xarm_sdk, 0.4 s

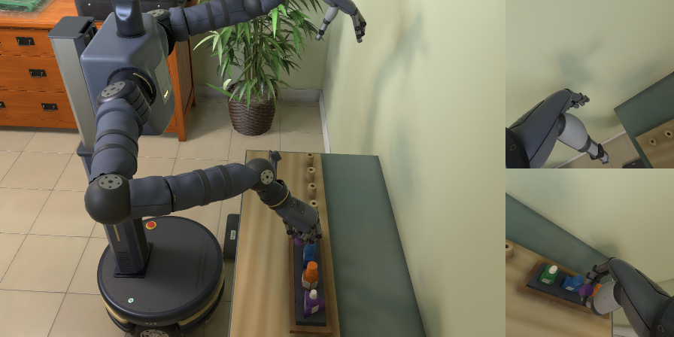R 510 -420 160, 0 0 -100, 98 -19 0, 17, tips 15 31 124, 24 64 125, 6 64 125, -10 43 56, -22 42 51. L 625 76 450, 0 0 -100, -100 0 0, 96, tips 15 12 123, 21 -106 124, 4 -106 125, -13 -107 122, -28 -104 102. Base. Camera 399 -1105 985, -1 75 -66, 100 3 2
right.set_servo_cartesian([509.6, -420.4, 159.7, -180.0, 0.3, 79.2])
right.set_gripper_position(154)
right.move_thumb(14.6, 31.2, 124.0)
right.move_index(23.5, 63.5, 125.1)
right.move_middle(5.9, 63.8, 124.8)
right.move_ring(-10.1, 42.7, 55.6)
right.move_little(-21.8, 41.9, 50.9)
left.set_servo_cartesian([624.9, 75.9, 450.5, 180.0, 0.0, -90.0])
left.set_gripper_position(850)
left.move_thumb(15.1, 12.0, 123.1)
left.move_index(21.1, -105.7, 124.2)
left.move_middle(4.0, -106.2, 125.3)
left.move_ring(-12.5, -106.9, 121.5)
left.move_little(-28.1, -104.4, 102.2)
base.move(0.0, 0.0, 0.0)

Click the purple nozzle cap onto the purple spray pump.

right.set_servo_cartesian([529.4, -517.2, 178.9, -179.8, 0.6, 77.3])
right.set_gripper_position(18)
right.move_thumb(15.7, 39.1, 122.0)
right.move_index(22.9, 58.8, 123.9)
right.move_middle(5.8, 59.7, 123.9)
right.move_ring(-10.1, 42.5, 55.8)
right.move_little(-21.4, 41.6, 51.2)
left.set_servo_cartesian([625.1, 76.0, 450.4, 180.0, 0.0, -90.0])
base.move(0.1, 0.0, 0.0)
